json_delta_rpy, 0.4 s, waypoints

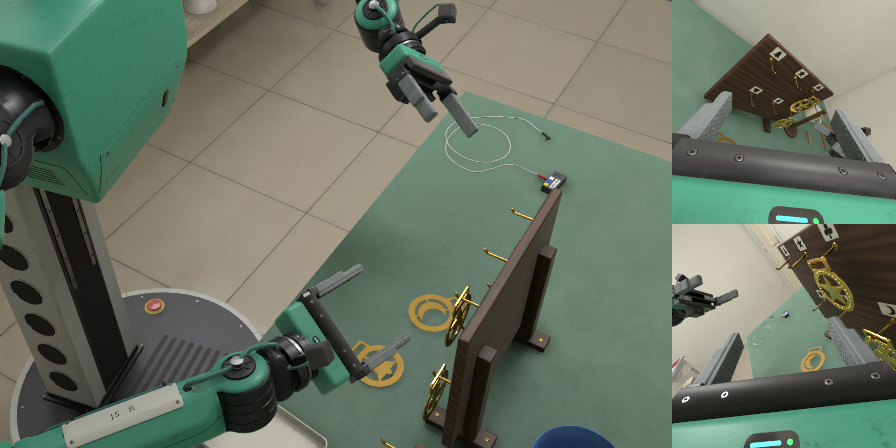R 564 -175 215, 50 87 -7, 76 -47 -45, 95. L 576 130 291, 72 -66 -23, -40 -66 64, 110. Camera 746 -827 1064, -24 65 -72, 94 33 0

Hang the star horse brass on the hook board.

{"right": {"position": {"x": 27.6, "y": 3.6, "z": -22.0}, "rotation": {"roll": -0.2, "pitch": 0.5, "yaw": 1.0}}, "left": {"position": {"x": 0.3, "y": 0.1, "z": 0.0}}}
